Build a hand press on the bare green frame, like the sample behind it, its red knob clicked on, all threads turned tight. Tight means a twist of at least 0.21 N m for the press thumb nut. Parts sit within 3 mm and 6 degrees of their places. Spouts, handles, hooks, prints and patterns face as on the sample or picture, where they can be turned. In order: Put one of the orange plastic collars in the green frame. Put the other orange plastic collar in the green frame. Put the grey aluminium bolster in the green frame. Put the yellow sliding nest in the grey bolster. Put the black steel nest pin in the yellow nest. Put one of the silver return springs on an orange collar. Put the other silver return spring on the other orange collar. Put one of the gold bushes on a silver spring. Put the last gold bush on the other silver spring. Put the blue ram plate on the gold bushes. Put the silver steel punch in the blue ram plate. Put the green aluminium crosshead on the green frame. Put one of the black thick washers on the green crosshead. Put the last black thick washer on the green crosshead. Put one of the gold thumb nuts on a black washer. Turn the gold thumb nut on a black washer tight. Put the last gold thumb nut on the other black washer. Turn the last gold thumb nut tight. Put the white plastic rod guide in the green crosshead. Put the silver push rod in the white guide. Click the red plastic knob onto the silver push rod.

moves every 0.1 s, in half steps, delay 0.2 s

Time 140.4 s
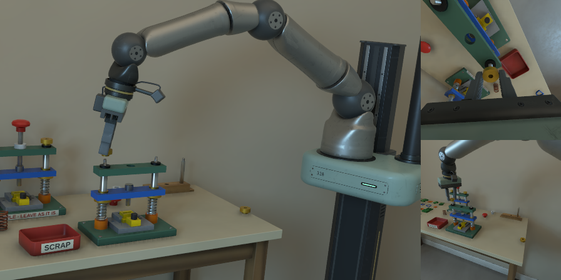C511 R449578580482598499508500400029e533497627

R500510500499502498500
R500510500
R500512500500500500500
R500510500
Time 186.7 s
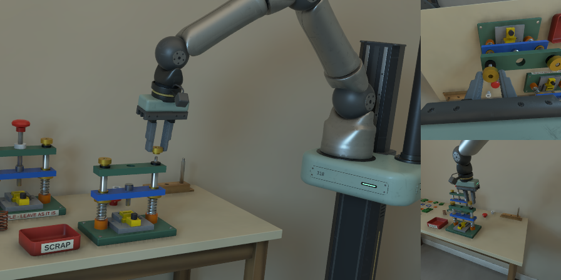C511 R476579599490598514417500444029e553477625

R500510500
R502510499
R501512502
R500510500
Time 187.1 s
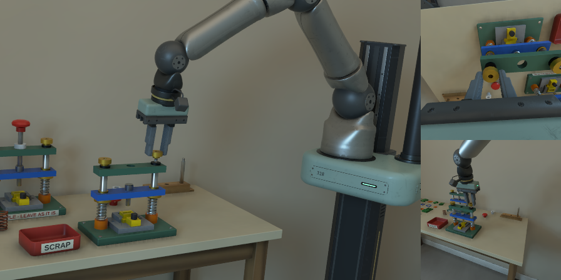C511 R476581599490598514417500444029e553478624

hold
hold
R500502500500502500510
hold
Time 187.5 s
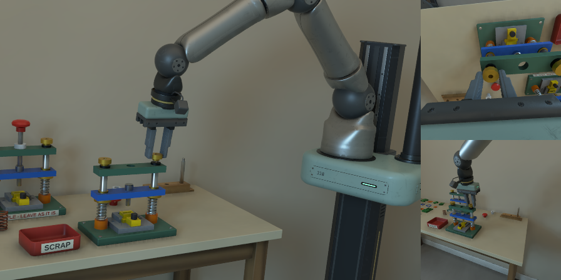C511 R476582599490598514417500444029e552479624

R500502500500500500500
hold
R500500500498500499500
R502500499495500495500
R501500498490500492500
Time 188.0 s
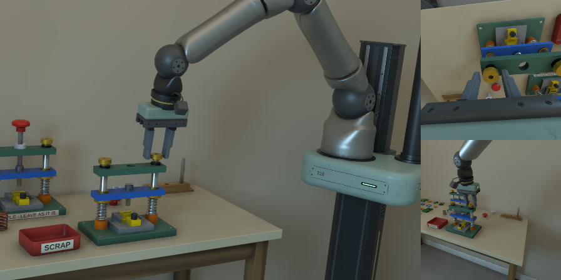C511 R476583599490599514417500444039e552479624

R501500498485500490500
R499500498483500490500
R501500498485500492500
R502500499492500494500
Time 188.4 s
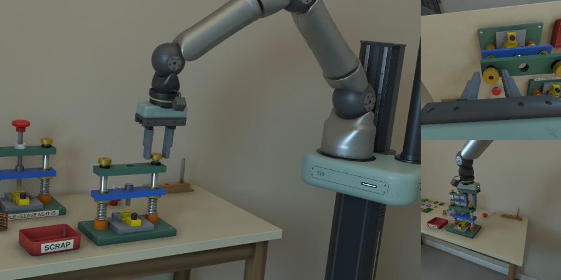C511 R476583599496600506417500444039e549478629

hold
hold
hold
R500500500500500500461
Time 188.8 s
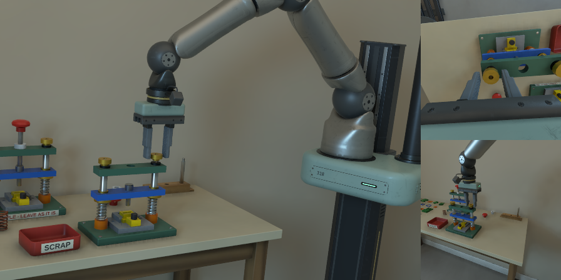C511 R476583599500600500417500444039e548478631

hold
hold
hold
R500502500500510500500
